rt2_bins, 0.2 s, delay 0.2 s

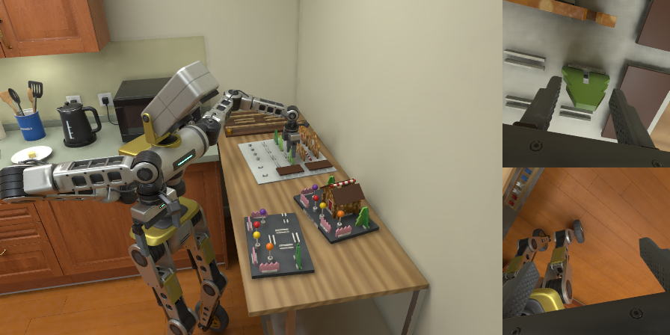R 288 -319 302, 0 0 -100, 0 -100 0, 110. L 228 643 69, 0 0 -100, 70 -72 0, 53. Base. Camera 851 -803 914, -44 74 -51, 87 49 -3

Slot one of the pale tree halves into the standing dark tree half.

0 128 128 128 128 128 128 0 128 128 128 128 128 128 132 128 128 128
